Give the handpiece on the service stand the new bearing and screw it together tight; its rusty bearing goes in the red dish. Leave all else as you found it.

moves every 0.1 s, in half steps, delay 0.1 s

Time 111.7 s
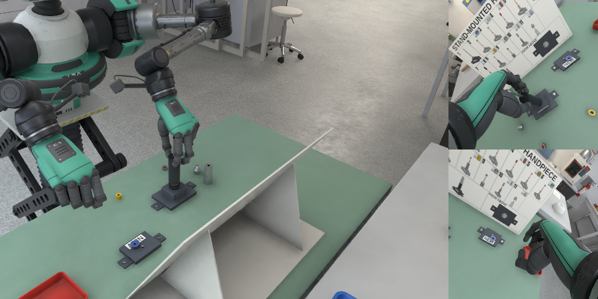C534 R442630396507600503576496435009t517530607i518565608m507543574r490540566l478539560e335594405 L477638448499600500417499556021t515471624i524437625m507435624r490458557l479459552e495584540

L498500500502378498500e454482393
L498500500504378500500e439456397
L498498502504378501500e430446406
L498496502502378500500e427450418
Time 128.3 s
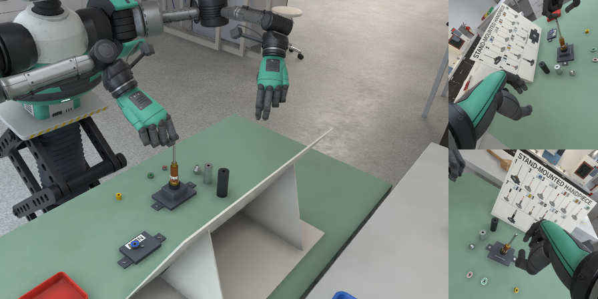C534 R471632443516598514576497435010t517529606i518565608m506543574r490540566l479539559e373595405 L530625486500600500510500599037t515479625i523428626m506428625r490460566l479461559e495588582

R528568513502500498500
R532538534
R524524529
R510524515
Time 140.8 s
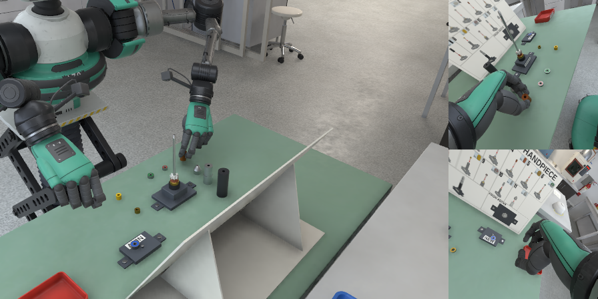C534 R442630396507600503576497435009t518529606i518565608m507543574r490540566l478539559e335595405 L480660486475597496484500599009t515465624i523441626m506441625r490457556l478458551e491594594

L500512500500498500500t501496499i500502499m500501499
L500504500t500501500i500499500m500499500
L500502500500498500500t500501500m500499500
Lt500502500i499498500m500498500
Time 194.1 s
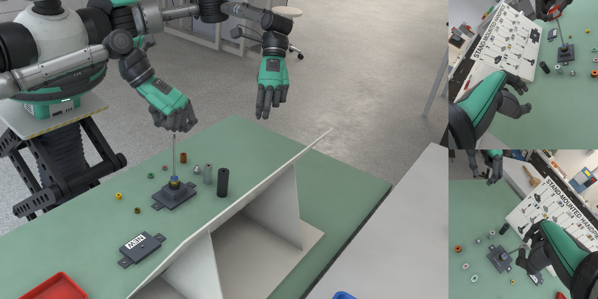C534 R477622448505600506595497469007t518532606i518561608m506545563r490542556l478542551e380591408 L530625486500600500509500600027t515474624i524432626m507433625r490460566l478461560e495584582

hold
hold
R500504500
R500506500500502500500
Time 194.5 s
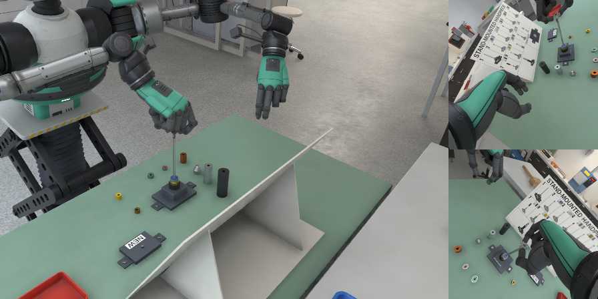C534 R477622448505600505595497469007t518532606i518561608m506545563r490542556l478542551e380591408 L530625486500600500509500600027t515474624i524432626m507433625r490460566l478461560e495584582

R500508500500512500500
R500508500500520500500
R500506500500506500500
R500504500500484500500
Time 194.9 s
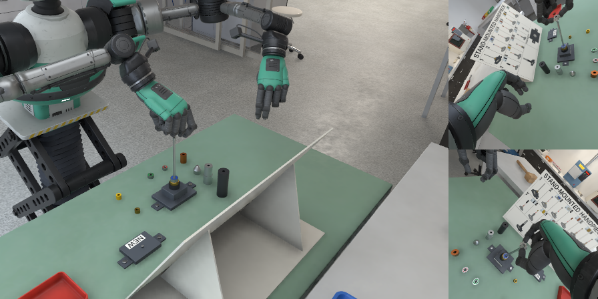C534 R477624448506600505592496462007t518532606i518561608m506545563r490542556l478542551e381591408 L529624486500600500509500600027t515474624i524432626m507433625r490460566l478461560e495584582

R500504500500482500500
hold
hold
hold
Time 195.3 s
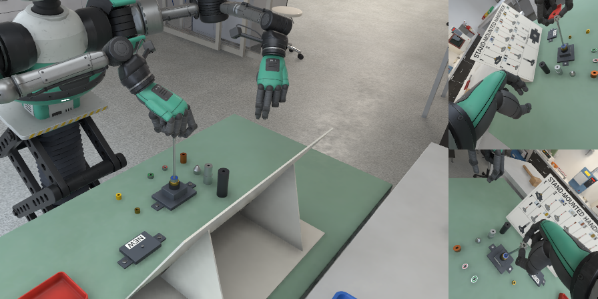C534 R477624448506600505595496469007t518532606i518561608m506545563r490542556l478542551e380592408 L529624486500600500509500600027t515474624i524432626m507433625r490460566l478461560e495584582

Rt500501499i501497498
R500500500t501500500i500499500
Rt500499500i500501500
Rt500498500i500502500
Rt500497500i500503500
Rt500497501i500503500
R500498502t499495500i499505500m500499504r500500503l500499503
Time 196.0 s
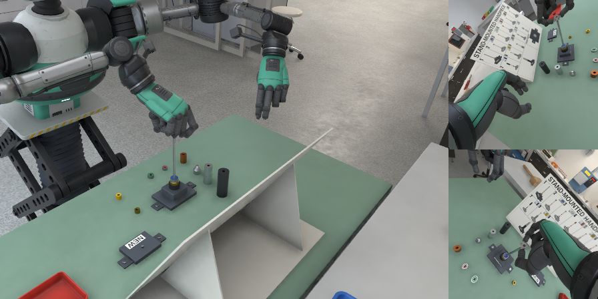C534 R477624448506600506595496469012t518528606i518565608m506545563r490542556l478542551e380592408 L530625486500600500509500600027t515474624i524432626m507433625r490460566l478461560e495585582

Rt499497500m500498507r500499504
R500498500m500498507r500497504l501498506
Rm500500506r500499505l501499503
Rm500500505r500500504
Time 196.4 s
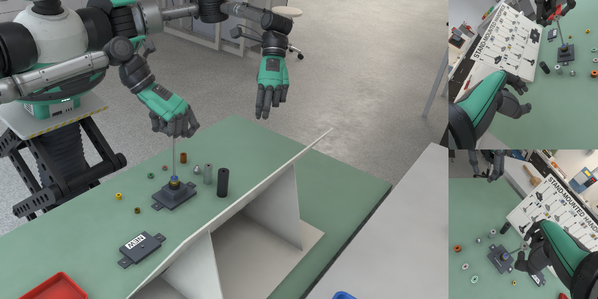C534 R477624448506600506595496469015t517525606i517568608m506543570r490540560l479540555e380592408 L530625486500600500509500600027t515474624i524432626m507433625r490460566l478461560e495584582

Rr500501503l500500502
R500496500500508502500r500500502
R498492500500522502500r500500502
R498488500502532504500l500500502
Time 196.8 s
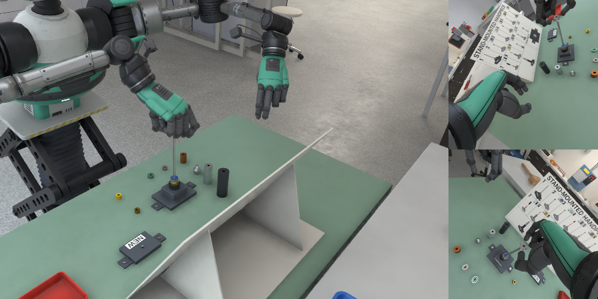C534 R477624448505600506594497465016t517525606i517568608m506543574r490541565l478539558e380591408 L529625486500600500509500600027t515474624i524432626m507433625r490460566l478461560e495585582

R498486500502534504500r500500501
R500486498500536504500
R500486500500536504500
R498490500500526504500t500505500i501494500
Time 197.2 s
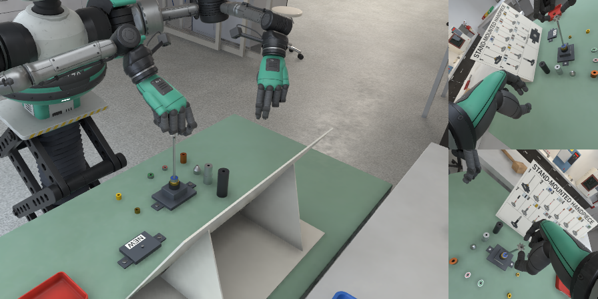C534 R477621447504600506581500442016t517525606i517569608m506543574r490541566l478539559e385588410 L529625486500600500509500600027t515474624i524432626m507433625r490460566l478461560e495584582

hold
Ri501494500
Ri500494500
R500500500t500501500i500494500
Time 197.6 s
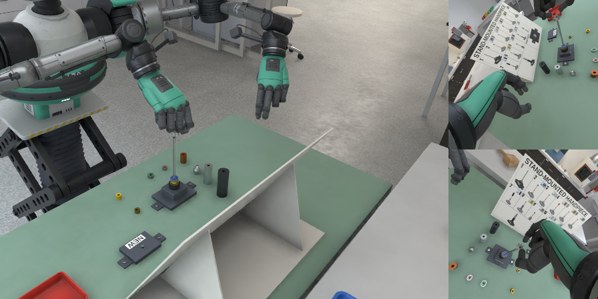C534 R477620447503600506576501436008t517530606i518562608m506543574r490541566l478539559e387586412 L530625486500600500509500600027t515474624i524432626m507433625r490460566l478461560e495584582

Rt500502500i500494500
Rt500503500i501494499
Rt500504500i501494499
R500502500t500504500
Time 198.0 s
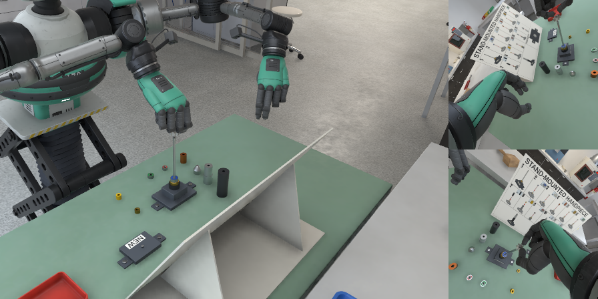C534 R477620448503600506577501436000t517533607i519554608m506543574r490541566l478539559e387586412 L530625486500600500509500600027t515474624i524432626m507433625r490460566l478461560e495584582

R500504500500502500500t500504500i500497500
R498508500t500504500
R498510500t500504500
R498512500t500504500
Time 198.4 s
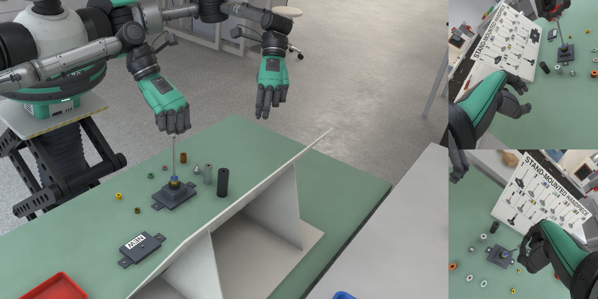C534 R477622447503600506576501435000t517538607i519551608m506543574r490541566l478539559e387587411 L530625486500600500509500600027t515474624i524432626m507433625r490460566l478461560e495584582

R500514500t500505500
R500520498t500502500
R500524498t501501499i501497499
R500522500t501503498i501495497m500500497r500500497l501500498
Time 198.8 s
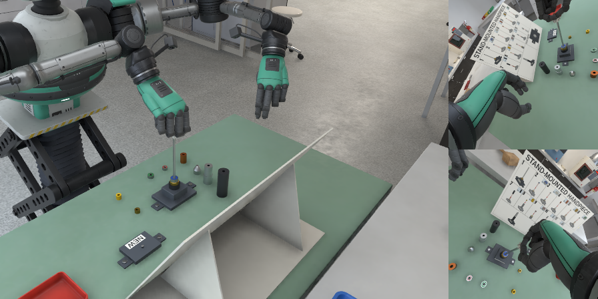C534 R477624447504600506576501435000t517540606i519551607m506543574r490541566l478539559e387588411 L529624486500600500509500600027t515474624i524432626m507433625r490460566l478461560e495584582

R500518500t501505497i501493497
R500518500m500500497r500500497l501501497
Rm500500497r500500497
Ri501495498m500500497r500500497l500500498
Rm500500497r500500497l500500498
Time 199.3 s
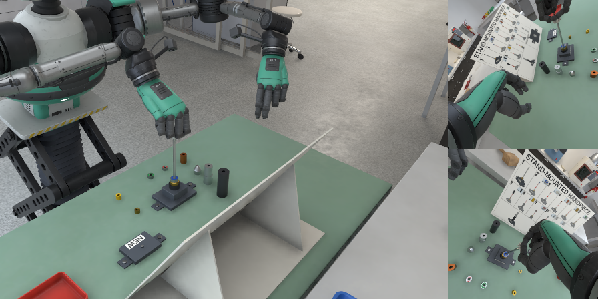C534 R477624447504600506576500435000t517539605i520550606m507543570r490541562l479540556e387588411 L529624486500600500509500600027t515474624i524432626m507433625r490460566l478461560e495584582

Rm500500497r500500497l500500498
R500510502m500500497l500501498
R500500502m500500497r500501497l500501498
R500494504504500500500t501505499i500496499m500500499r500500499l500500499
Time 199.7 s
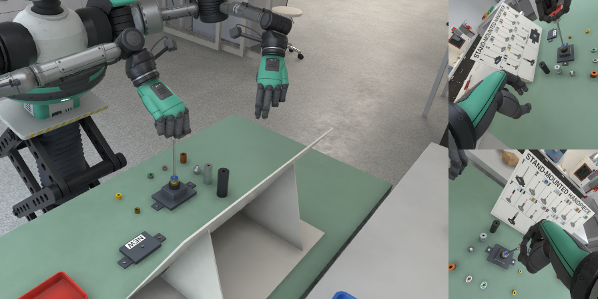C534 R477624447504600506576501435000t517540605i520550606m507543566r490541558l479541553e387588411 L529625486500600500509500600027t515474624i524432626m507433625r490460566l478461560e495585582

R500494504511500493500t501501500i500501500m500500503r500500502l501499502
R500494502515500488500t501497501i499507501m500500506r500499504l500499504
R500494500516500486500t500495501i499508501r500500507l500499503
R500496500513500488500
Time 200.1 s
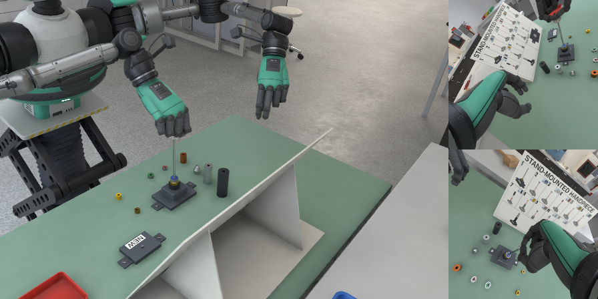C534 R477623448508599512576502435000t518539606i519553607m507543568r491540560l479540555e385590410 L530625486500600500509500600027t515474624i524432626m507433625r490460566l478461560e495585582

Rm500500502l500500502
Rm500500502r500500502
Rm500500502
Rm499500502l500500502
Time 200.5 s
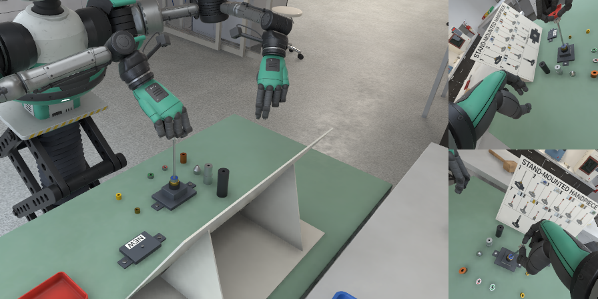C534 R478623448513598518576502435001t517535607i518559608m507543572r491540566l478540558e382591409 L530625486500600500509500600027t515474624i524432626m507433625r490460566l478461560e495584582

Rl501499502
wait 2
R500506502
R500514502
R500516500
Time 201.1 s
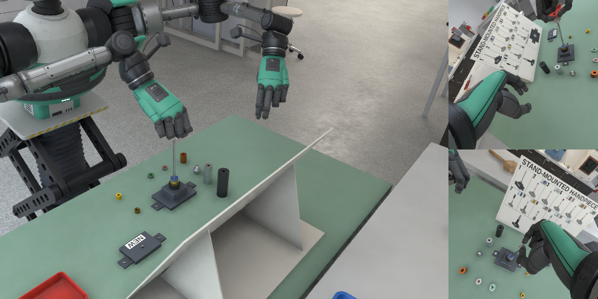C534 R478623448513598518576501435002t517535607i518559608m506543574r491540566l479539560e382592409 L530625486500600500509500600027t515474624i524432626m507433625r490460566l478461560e495584582

R500514498
R500520498
R500524498t500501500m500500501
R498526498
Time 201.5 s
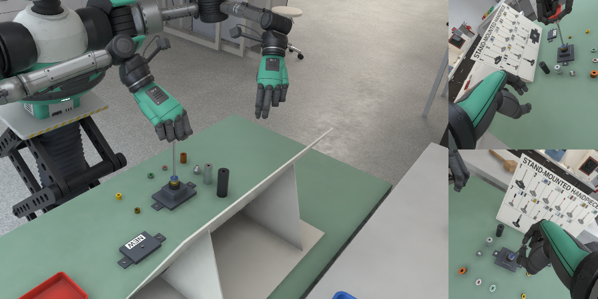C534 R478625448514598518576501435002t517534606i519559607m506543574r491540566l479539560e382592408 L529624486500600500509500600027t515474624i524432626m507433625r490460566l478461560e495584582

R498524498i499501501
R500526498
R500526498
hold
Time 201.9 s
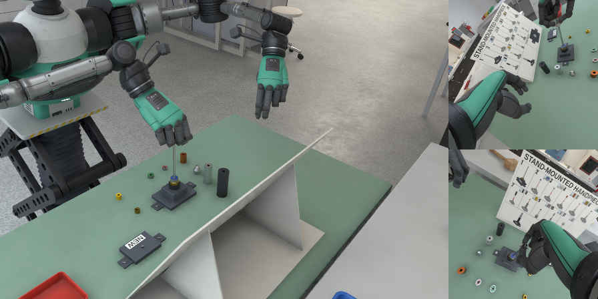C534 R478629448514597518576501435001t518535606i518559607m506543574r491540566l479539560e382594408 L529624486500600500509500600027t515474624i524432626m507433625r490460566l478461560e495585582

Rt500500501
hold
R500510498t499500501
R500512498
R500520498t499500502
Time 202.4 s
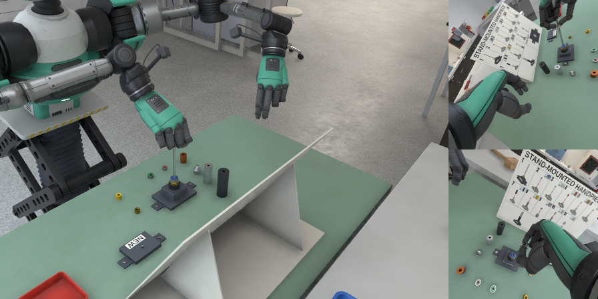C534 R478630448514598518576501435001t518535606i518559607m506543574r491540566l479539560e382594408 L529624486500600500509500600027t515474624i524432626m507433625r490460566l478461560e495584582

R500532498
R500542498i499501502
R500546498
R500548498
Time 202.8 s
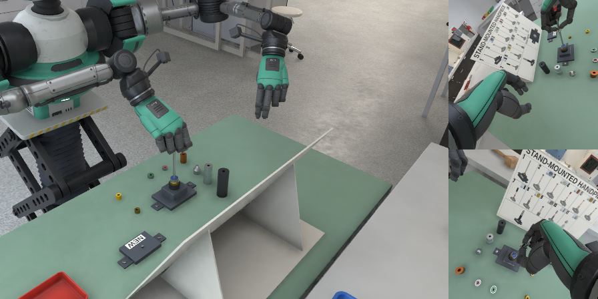C534 R478634448514597517576501435001t518535606i518559608m506543574r491540566l479539560e382597408 L529624486500600500509500600027t515474624i524432626m507433625r490460566l478461560e495584582

R500550498
R500550498
R500550498
R500550498
